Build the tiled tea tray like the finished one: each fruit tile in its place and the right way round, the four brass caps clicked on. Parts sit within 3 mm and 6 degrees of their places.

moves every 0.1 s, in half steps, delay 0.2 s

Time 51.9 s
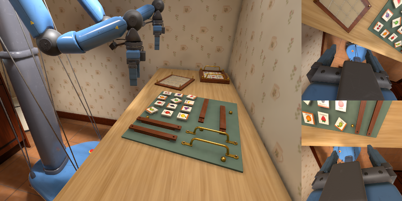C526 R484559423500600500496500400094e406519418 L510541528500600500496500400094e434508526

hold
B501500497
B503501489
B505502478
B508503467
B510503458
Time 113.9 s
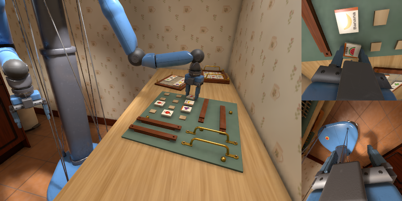C526 R375600404500600500423500437094e320531462 L560601473500600500423500563047e481546482

hold
L498488501500498500500
L496476506500492500500
L491462518500476500500
L483456530500458500500
L476468543500440500500
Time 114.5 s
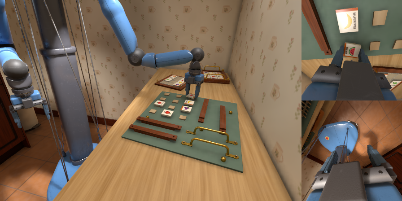C526 R375600404500600500423500437094e320531462 L560598473500600500421500561047e480546483

L471484551500428500500
L471494554501422502500
L471498556501420502500
L470500557500420500500
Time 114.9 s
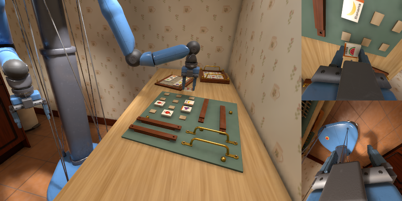C526 R375600404500600500423500437094e320531462 L555592482501600500403501523047e476548485

L469500555500418500500
L469500555500418500500
L470500557500420500500
L470498557500420500500
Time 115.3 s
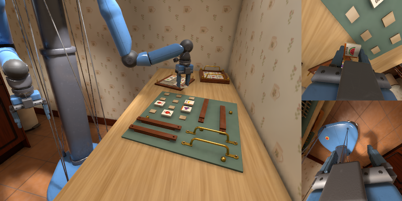C526 R375600404500600500423500437094e320531462 L549592494500600500407500462047e470549489

L469500555501420502500
L471500554501420502500
L471500554500420500500
L469500555500420500500
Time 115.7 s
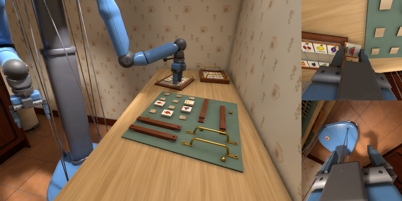C526 R375600404500600500423500437094e320531462 L542592507500600500446500416047e465551491

L470498557500420500500
L470498557501420502500
L469500555501418502500
L471504554500420500500
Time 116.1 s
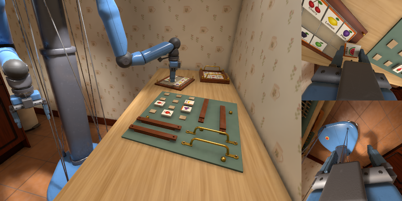C526 R375600404500600500423500437094e320531462 L535591519500600499504499400047e462551493

L472508553500422500500
L474518548501430502500
L477526540503442501500
L484524527502462499500
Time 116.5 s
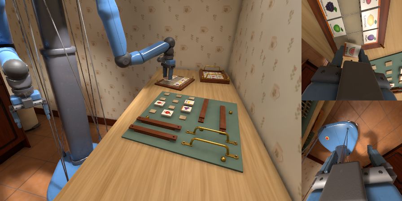C526 R375600404500600500423500437094e320531462 L528592531500600499561499421047e460552495

L494516514500480500500
L497508504
L500502500
hold
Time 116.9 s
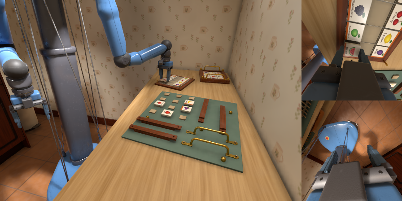C526 R375600404500600500423500437094e320531462 L525597537500600499583500444047e459552496

hold
L500510500
L500518500
L500516500
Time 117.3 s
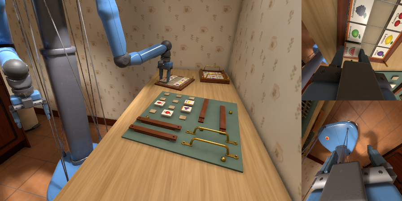C526 R375600404500600500423500437094e320531462 L525598538500600500583500444047e459552496

L500510500500500500510
L500506500500500500506
hold
hold
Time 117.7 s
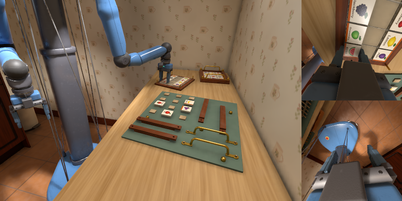C526 R375600404500600500423500437094e320531462 L525601538499600499583500444047e458552495

hold
hold
hold
hold
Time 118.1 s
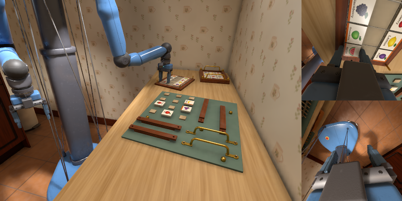C526 R375600404500600500423500437094e320531462 L525602538499600499583500444053e458552495

hold
L500488496
L502474486500498500500
L508462461
L513458434500496500500
L518470409500494500500
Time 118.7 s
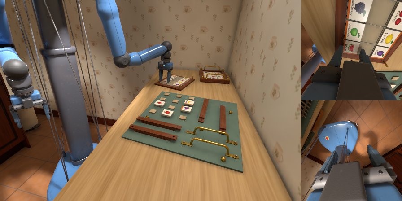C526 R375600404500600500423500437094e320531462 L525598535499600500583500445053e458552495

L521486392500494500503
L524496384500494500500
L523500382500494500505
L525500381499494498500
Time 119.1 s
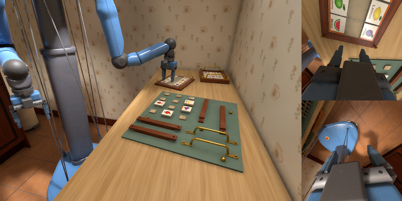C526 R375600404500600500423500437094e320531462 L530592514500600500585501448053e456552491

L525500381497492499504
L524500380497492499500
L524500380498494501500
L525500381498494501500
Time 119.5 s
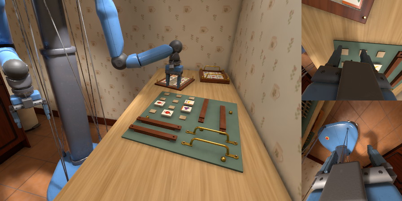C526 R375600404500600500423500437094e320531462 L535592488500600500588500452060e457552487

L527500381499492498500
L526500379499492498500
L525500381497494499500
L523500391498494501500
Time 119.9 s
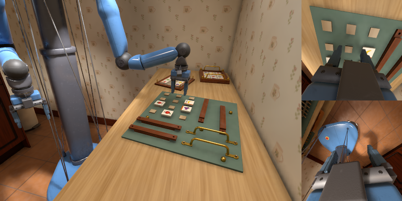C526 R375600404500600500423500437094e320531462 L540592462500600501590500457060e463551482

L521500406500494500500
L514500433
L509500463497498499500
L506498484
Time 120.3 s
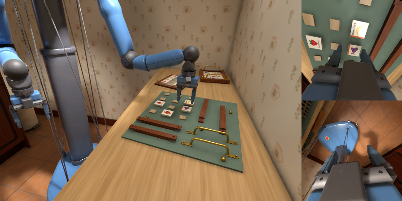C526 R375600404500600500423500437094e320531462 L545592440500600501592501461060e473548474

hold
L500500500
hold
L500502500
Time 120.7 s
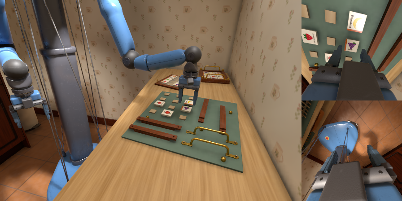C526 R375600404500600500423500437094e320531462 L545592437500600500592500462060e475547472

L500512500
L498524501
L498532501
L498532501
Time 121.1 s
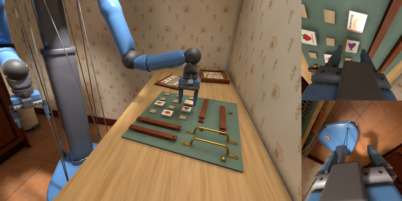C526 R375600404500600500423500437094e320531462 L545594437500600500592500461060e475547472

L498524501
L500514500
hold
hold
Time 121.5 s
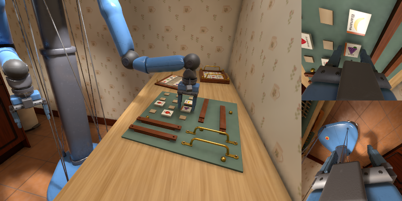C526 R375600404500600500423500437094e320531462 L545600437500600500592500461060e474547472

L500500500500500500485
hold
hold
hold
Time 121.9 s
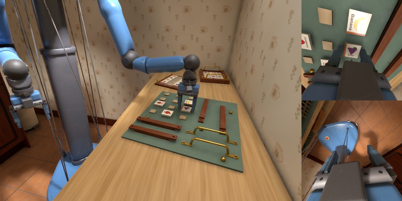C526 R375600404500600500423500437094e320531462 L545601437500600500592500461060e474547472

hold
hold
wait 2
L500488504500502500500
L502474514500506500500
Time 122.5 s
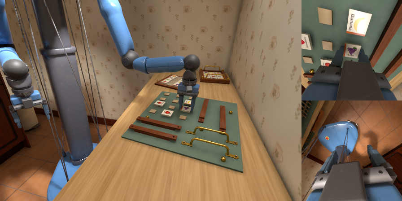C526 R375600404500600500423500437094e320531462 L545601437500600500592500461047e474547472

L505462538500516500500
L504458564500526500500
L507468592500536500500
L510484608500544500500
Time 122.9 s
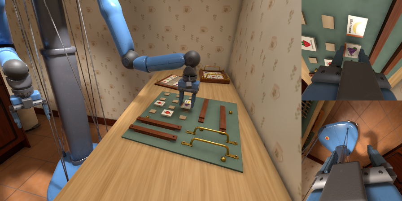C526 R375600404500600500423500437094e320531462 L546596441500600500590500456047e473547474

L512494616500546500500
L511498619503548501500
L511500619503550501500
L511500619502548499500
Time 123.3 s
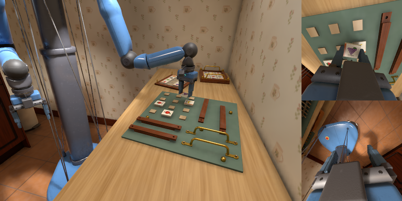C526 R375600404500600500423500437094e320531462 L548591463500600499572499431047e471549481

L513500618500548500500
L513500618500550500500
L513500620502548499500
L512500621502548499500
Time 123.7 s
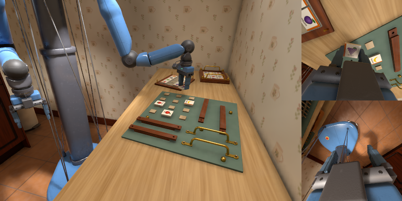C526 R375600404500600500423500437094e320531462 L550591489500600499542499409047e472549488

L511500619503548501500
L513498620502550499500
L513498618502550499500
L512500621502548499500
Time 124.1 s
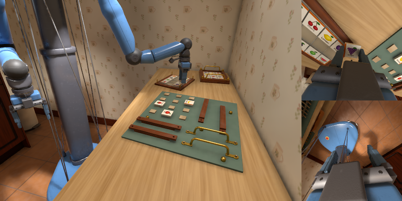C526 R375600404500600500423500437094e320531462 L552592516500600499507499400047e477547495

L513504618502548499500
L512508616502548499500
L510516604501542502500
L510524586501536502500
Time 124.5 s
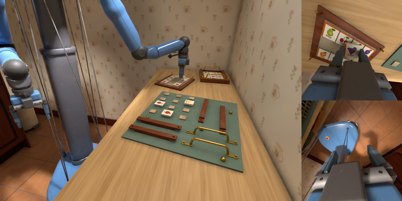C526 R375600404500600500423500437094e320531462 L555592542500600499470499405047e484542507

L507524556502524499500
L503518530502512499500
L501508511502506499500
hold
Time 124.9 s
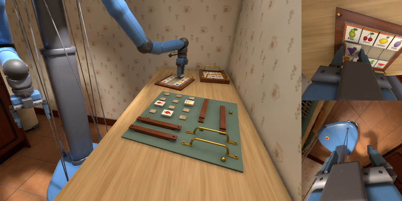C526 R375600404500600500423500437094e320531462 L557597561499600499446499416047e490535517

hold
hold
L502510499
L502520499
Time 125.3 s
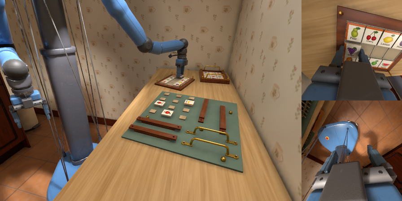C526 R375600404500600500423500437094e320531462 L557598562500600500444500417047e491534518

L500518500
L500510500500500500506
hold
L500500500
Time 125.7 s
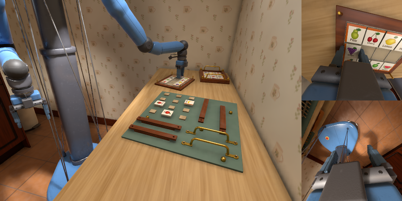C526 R375600404500600500423500437094e320531462 L557601562500600500444500417047e491534518

hold
hold
hold
L497488495
L496476487500498500500
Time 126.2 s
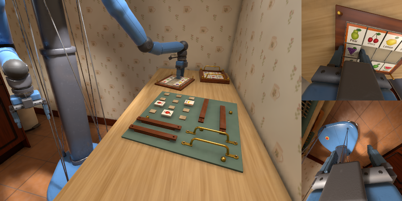C526 R375600404500600500423500437094e320531462 L557601562500600500444500417053e491534518

L489464463
L483458437500498500500
L477470411500496500500
L471484394500496500503
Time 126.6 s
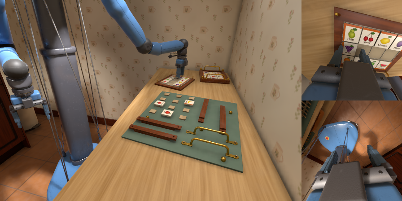C526 R375600404500600500423500437094e320531462 L556597559500600500445500417053e489536515

L468496387500496500500
L469500384498494501505
L469502384498494501500
L468502382498496501507
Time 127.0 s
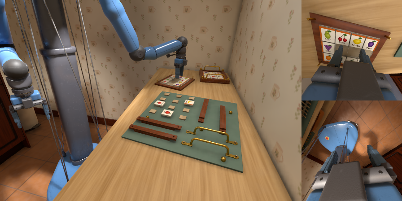C526 R375600404500600500423500437094e320531462 L550592537500600501447501415053e478545503

L468500382498496501500
L468500382498496501500
L468502382500496500500
L468502382500494500500
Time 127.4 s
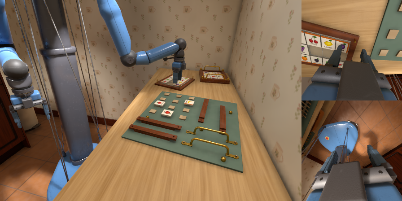C526 R375600404500600500423500437094e320531462 L543592512500600500450500413060e467550492

L469500384498494501500
L470500383498496501500
L470500381498496501500
L469502384498494501500
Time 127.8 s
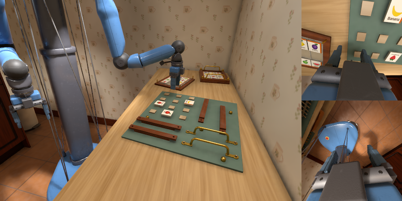C526 R375600404500600500423500437094e320531462 L536592486500600501454501411060e459552487

L468502382
L468500382497496499500
L469500384497494499500
L470500386498494501500
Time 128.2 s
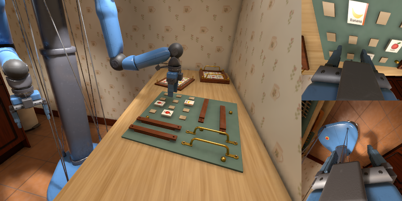C526 R375600404500600500423500437094e320531462 L529592461500600501456501410060e455552483

L473500393
L477500407498498501500
L484500434
L490500460498498501500
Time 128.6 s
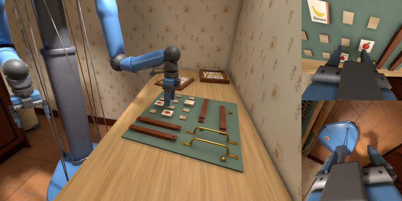C526 R375600404500600500423500437094e320531462 L523592437500600501460501409060e457552478

L494500483
hold
hold
L502512499
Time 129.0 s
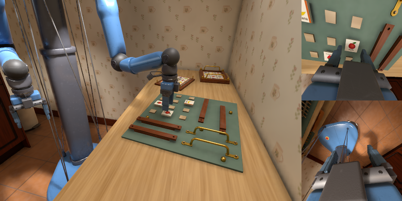C526 R375600404500600500423500437094e320531462 L520592427500600500461500408060e459551475

L502526499
L500532500
L498532501
L498524501
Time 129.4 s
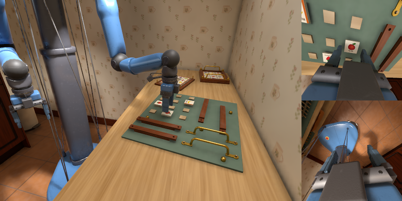C526 R375600404500600500423500437094e320531462 L520595427500600500461500408060e459551475

L500514500
hold
hold
L500500500500500500484
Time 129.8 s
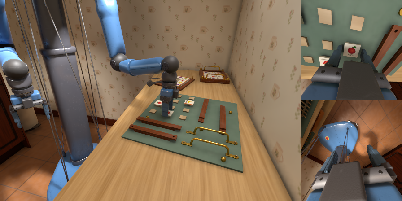C526 R375600404500600500423500437094e320531462 L520600427500600500461500408060e458551476

hold
hold
hold
hold
hold
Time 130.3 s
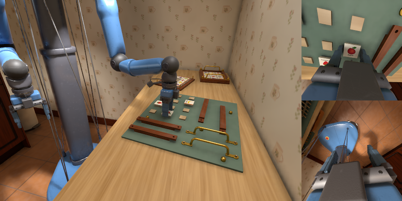C526 R375600404500600500423500437094e320531462 L520601427500600500461500408049e458551476

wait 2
L500486504
L502474514
L509462538
L516458566500502500500
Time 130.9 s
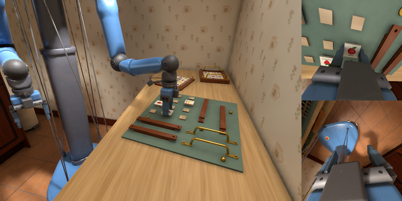C526 R375600404500600500423500437094e320531462 L520599427500600500461500408047e458552476

L522468592500504500500
L525484608502506499500
L527494616502506499500
L529500619500506500500
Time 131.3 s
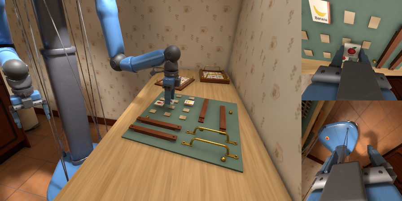C526 R375600404500600500423500437094e320531462 L524592443500600499459499409047e457552480

L529502619
L529500619502504499500
L529500619503506501500
L529500619503506501500
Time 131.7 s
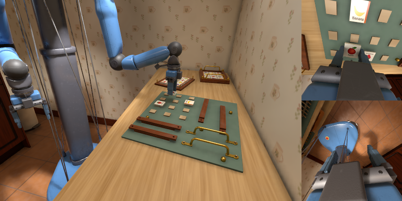C526 R375600404500600500423500437094e320531462 L530591469500600499456499410047e454553484

L529500619502506499500
L529500619502506499500
L531498620502506499500
L531500620
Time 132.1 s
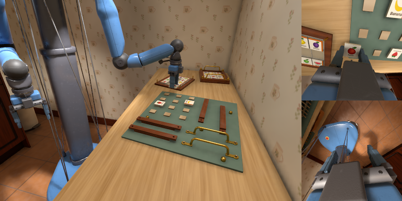C526 R375600404500600500423500437094e320531462 L536591495500600499451499413047e458552488

L529500619502504499500
L529500619502506499500
L530502619502506499500
L530506617503506501500
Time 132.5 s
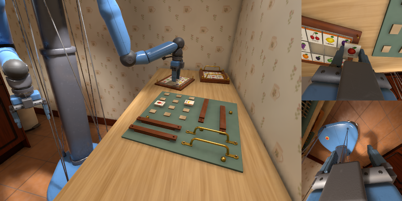C526 R375600404500600500423500437094e320531462 L542591521500600499448499414047e468550494

L527518607
L523526589502504499500
L515524559
L508518531
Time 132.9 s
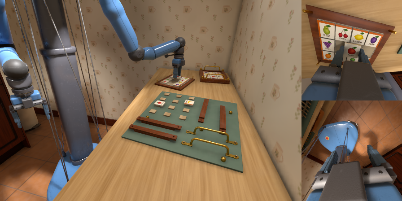C526 R375600404500600500423500437094e320531462 L548594545499600499445499416047e478545505

L503508512
L502500504
hold
hold
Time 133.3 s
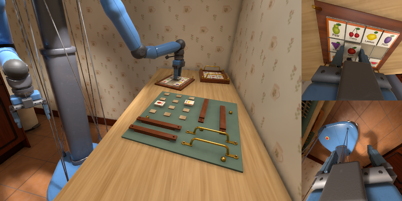C526 R375600404500600500423500437094e320531462 L550598552500600500444500417047e482542510

L500508500
L500516500
L500514500
L500508500500500500506
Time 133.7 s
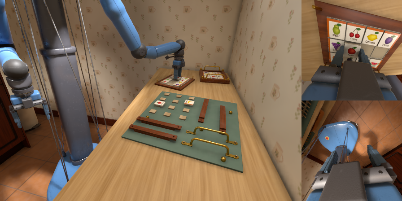C526 R375600404500600500423500437094e320531462 L550599552500600500444500417047e482542510

hold
hold
L500500500
hold
